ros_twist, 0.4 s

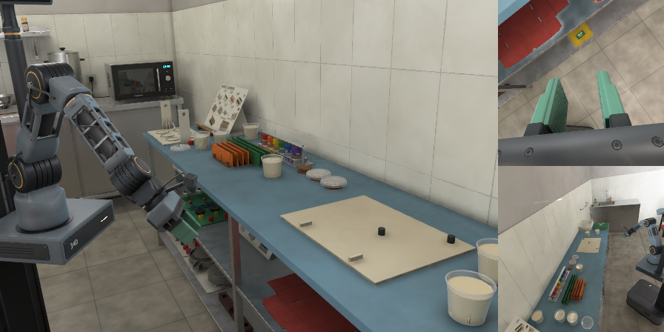R 589 -183 949, 64 11 -76, 18 -98 1, 36. Base. Camera 914 -1052 1390, -19 94 -30, 98 19 -4

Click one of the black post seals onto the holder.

twist: {linear: {x: 0.001, y: 0.002, z: 0.001}, angular: {x: 0.00, y: 0.00, z: 0.00}}
gripper: {position: 0.036}
cmd_vel: {linear: {x: 0.146, y: -0.011}, angular: {z: -0.401}}
